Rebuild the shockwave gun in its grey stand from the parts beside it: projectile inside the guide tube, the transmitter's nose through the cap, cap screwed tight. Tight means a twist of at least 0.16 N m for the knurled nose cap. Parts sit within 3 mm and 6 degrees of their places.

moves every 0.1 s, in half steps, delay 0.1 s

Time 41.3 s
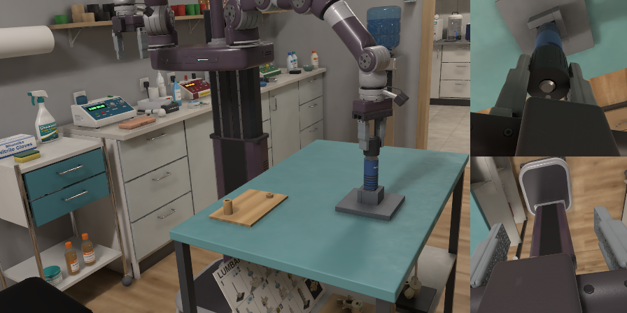C518 R412525616500600499416500554094e420422668 L583591535500600500591500541040e551490579

hold
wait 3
L500496504
hold
hold
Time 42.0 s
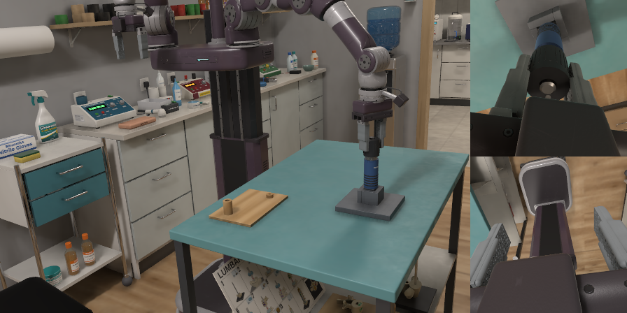C518 R412525616500600499416500554094e420422668 L583590535500600500591500540040e551490580

hold
L498504504
L498510504500508500500
L499506502500546500500
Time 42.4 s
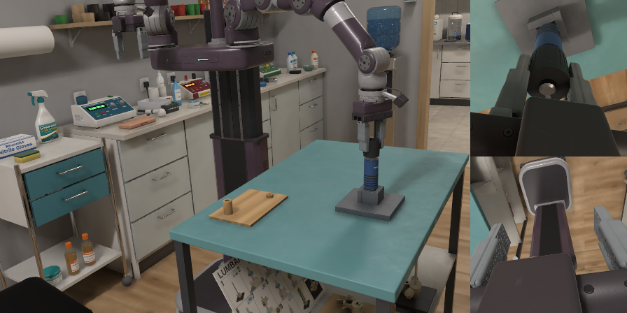C518 R412525616500600499416500554094e420422668 L583591535500600500592500540040e551491580

L499500502500588500500
L498500504500606500500
L498500504500610500500
L498500504500610500500
